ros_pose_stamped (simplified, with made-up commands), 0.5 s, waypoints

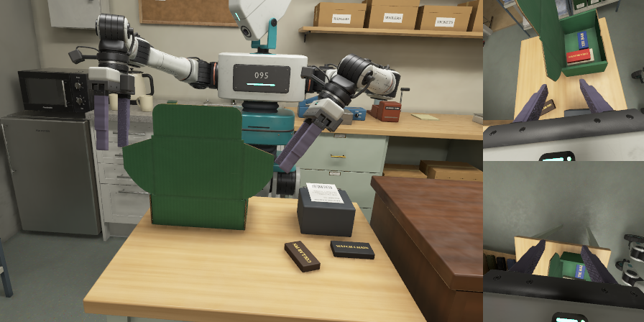R 646 -330 192, 21 0 -98, -98 5 -20, 84. L 644 71 167, 20 -56 -80, -98 -8 -19, 75. Base. Camera 1373 22 417, -94 -6 -32, -8 100 3
right_pose: {position: {x: 0.6464, y: -0.3302, z: 0.1916}, orientation: {x: -0.684, y: 0.722, z: -0.070, w: 0.075}}
right_gripper: {position: 0.0844}
left_pose: {position: {x: 0.6443, y: 0.0705, z: 0.1667}, orientation: {x: 0.678, y: -0.665, z: 0.282, w: 0.134}}
left_gripper: {position: 0.0752}
base: {forward: 0.0000, left: 0.0000, turn_left: 0.000}

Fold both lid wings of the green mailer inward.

right_pose: {position: {x: 0.6484, y: -0.2886, z: 0.1859}, orientation: {x: -0.684, y: 0.722, z: -0.070, w: 0.075}}
right_gripper: {position: 0.0874}
left_pose: {position: {x: 0.6499, y: 0.0367, z: 0.1610}, orientation: {x: 0.679, y: -0.664, z: 0.284, w: 0.130}}
